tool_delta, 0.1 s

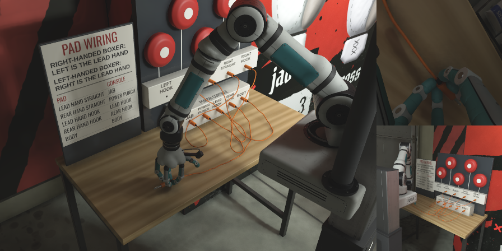R -55 912 994, -3 100 -3, -81 -4 -59, 88, tips 0 -119 127, 12 -4 147, 12 13 146, -14 13 146, -12 -4 146. Base. Camera 942, 0 56 83, 100 -1 0

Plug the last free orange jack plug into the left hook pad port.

R501500479500500500485t500500500i500500500m485499495r515499495l499500500 B500500500
